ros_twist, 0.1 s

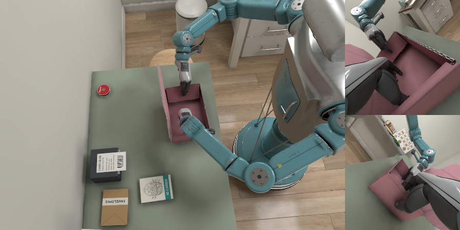R 551 -107 52, 20 26 -95, -7 97 25, 11, tips 15 31 124, 16 71 125, 7 45 65. L 563 47 17, 16 1 -99, -8 100 0, 48, tips 13 -3 124, 13 -89 125, 6 -44 73. Base. Camera 603 563 1143, 0 -45 -89, -100 8 -4

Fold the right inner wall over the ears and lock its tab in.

right_twist: {linear: {x: -0.002, y: -0.013, z: -0.002}, angular: {x: -0.33, y: -0.02, z: 0.03}}
right_gripper: {position: 0.000}
right_thumb: {thumb_x: -0.005, thumb_y: 0.012, thumb_z: -0.004}
right_index: {index_x: -0.001, index_y: -0.011, index_z: -0.004}
right_middle: {middle_x: 0.000, middle_y: 0.000, middle_z: 0.000}
left_twist: {linear: {x: 0.000, y: 0.000, z: 0.000}, angular: {x: 0.00, y: 0.00, z: 0.00}}
left_gripper: {position: 0.050}
left_thumb: {thumb_x: 0.000, thumb_y: 0.000, thumb_z: 0.000}
left_index: {index_x: 0.000, index_y: 0.000, index_z: 0.000}
left_middle: {middle_x: 0.000, middle_y: 0.000, middle_z: 0.000}
cmd_vel: {linear: {x: 0.000, y: 0.000}, angular: {z: 0.00}}
